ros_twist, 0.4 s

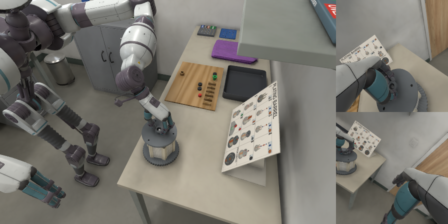R 515 -496 340, 0 0 -100, 100 0 0, 119, tips 21 -14 152, 30 130 154, 6 130 155. L 725 -100 181, 0 -1 -100, -99 10 0, 26, tips 20 -34 153, 33 -80 155, 8 -82 154. Base. Camera 915 -585 844, -20 65 -73, 96 27 -2

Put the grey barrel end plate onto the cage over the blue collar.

right_twist: {linear: {x: 0.000, y: 0.000, z: 0.000}, angular: {x: 0.00, y: 0.00, z: 0.00}}
right_gripper: {position: 0.119}
right_thumb: {thumb_x: 0.000, thumb_y: 0.000, thumb_z: 0.000}
right_index: {index_x: 0.000, index_y: 0.000, index_z: 0.000}
right_middle: {middle_x: 0.000, middle_y: 0.000, middle_z: 0.000}
left_twist: {linear: {x: -0.001, y: 0.000, z: -0.018}, angular: {x: 0.00, y: 0.00, z: 0.00}}
left_gripper: {position: 0.011}
left_thumb: {thumb_x: 0.000, thumb_y: 0.000, thumb_z: 0.000}
left_index: {index_x: 0.000, index_y: 0.000, index_z: 0.000}
left_middle: {middle_x: 0.000, middle_y: 0.000, middle_z: 0.000}
cmd_vel: {linear: {x: 0.000, y: 0.000}, angular: {z: 0.000}}
